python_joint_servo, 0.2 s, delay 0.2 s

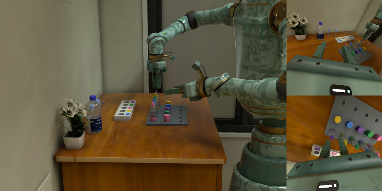R joints 88 62 -100 105 -125 87 -4, 450 -333 124, -1 0 -100, -40 92 0, 27. L joints 38 55 -72 128 -21 -30 -95, 442 77 198, 70 -68 -21, -70 -71 -1, 52. Torso joints 311. Base. Camera 666 1384 520, -8 -96 -25, -100 9 -2
right.servo_j([1.535, 1.086, -1.753, 1.832, -2.179, 1.515, -0.078])
right.gripper.move(0.027)
left.servo_j([0.670, 0.957, -1.253, 2.241, -0.374, -0.531, -1.656])
left.gripper.move(0.052)
torso.move(0.311)
base.move(0.000, 0.000, 0.000)

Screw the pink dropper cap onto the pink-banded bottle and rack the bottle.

right.servo_j([1.629, 0.914, -1.882, 1.902, -2.166, 1.466, -0.735])
right.gripper.move(0.035)
left.servo_j([0.669, 0.955, -1.253, 2.238, -0.376, -0.530, -1.656])
